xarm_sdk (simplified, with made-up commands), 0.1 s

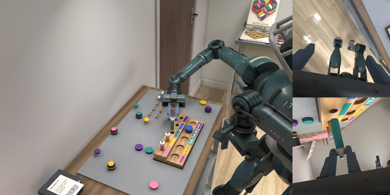R 410 -276 132, 37 86 -36, -92 39 0, 21. L 376 153 287, 0 0 -100, 0 -100 0, 110. Base. Camera 780 639 913, -22 -80 -56, -96 28 -3
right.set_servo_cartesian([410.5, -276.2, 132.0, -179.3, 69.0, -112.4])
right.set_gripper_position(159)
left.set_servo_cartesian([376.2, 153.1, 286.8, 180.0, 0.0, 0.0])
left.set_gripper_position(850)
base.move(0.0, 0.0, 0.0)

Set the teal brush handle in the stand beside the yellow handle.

right.set_servo_cartesian([409.6, -273.9, 129.5, -178.5, 71.5, -108.7])
right.set_gripper_position(0)
left.set_servo_cartesian([376.4, 153.1, 286.6, 179.9, 0.0, 0.0])
base.move(0.0, 0.2, 0.0)
